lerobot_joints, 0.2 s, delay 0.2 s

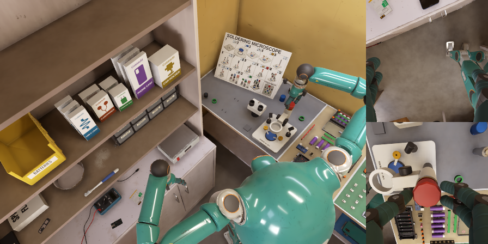R joints 98 87 -75 109 -73 91 -69, 420 -318 220, 0 1 -100, 40 -92 -1, 39, tips 0 -30 145, 12 27 147, -12 27 146. L joints 116 131 -96 138 -73 93 -61, 223 421 204, 0 0 -100, 0 -100 0, 126, tips 0 75 145, 12 -74 147, -12 -74 147. Torso joints 477. Base. Camera -198 390 1350, 54 -11 -84, -33 -94 -9
{"right_j1.pos": 98.1, "right_j2.pos": 86.9, "right_j3.pos": -75.0, "right_j4.pos": 108.9, "right_j5.pos": -72.8, "right_j6.pos": 91.3, "right_j7.pos": -69.4, "right_grip.pos": 31, "right_thumb_x.pos": 0.0, "right_thumb_y.pos": -29.6, "right_thumb_z.pos": 145.4, "right_index_x.pos": 11.5, "right_index_y.pos": 26.8, "right_index_z.pos": 146.7, "right_middle_x.pos": -11.5, "right_middle_y.pos": 26.6, "right_middle_z.pos": 146.4, "left_j1.pos": 116.0, "left_j2.pos": 131.0, "left_j3.pos": -96.5, "left_j4.pos": 137.8, "left_j5.pos": -72.6, "left_j6.pos": 93.0, "left_j7.pos": -60.7, "left_grip.pos": 100, "left_thumb_x.pos": 0.0, "left_thumb_y.pos": 75.1, "left_thumb_z.pos": 145.5, "left_index_x.pos": 11.5, "left_index_y.pos": -74.0, "left_index_z.pos": 146.6, "left_middle_x.pos": -11.5, "left_middle_y.pos": -74.0, "left_middle_z.pos": 146.6, "t1.pos": 477.2, "forward.pos": 0.0, "left.pos": 0.0, "turn_left.pos": 0.0}

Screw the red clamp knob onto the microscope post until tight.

{"right_j1.pos": 98.1, "right_j2.pos": 87.0, "right_j3.pos": -75.0, "right_j4.pos": 109.0, "right_j5.pos": -72.7, "right_j6.pos": 91.3, "right_j7.pos": -69.4, "right_grip.pos": 37, "right_thumb_x.pos": 0.0, "right_thumb_y.pos": -32.5, "right_thumb_z.pos": 145.4, "right_index_x.pos": 11.5, "right_index_y.pos": 30.4, "right_index_z.pos": 146.7, "right_middle_x.pos": -11.5, "right_middle_y.pos": 30.2, "right_middle_z.pos": 146.4, "left_j1.pos": 116.0, "left_j2.pos": 131.0, "left_j3.pos": -96.4, "left_j4.pos": 137.8, "left_j5.pos": -72.6, "left_j6.pos": 93.0, "left_j7.pos": -60.7, "left_grip.pos": 100, "left_thumb_x.pos": 0.0, "left_thumb_y.pos": 75.1, "left_thumb_z.pos": 145.4, "left_index_x.pos": 11.5, "left_index_y.pos": -74.0, "left_index_z.pos": 146.6, "left_middle_x.pos": -11.5, "left_middle_y.pos": -74.0, "left_middle_z.pos": 146.6, "t1.pos": 477.1, "forward.pos": -0.1, "left.pos": 0.0, "turn_left.pos": 0.0}
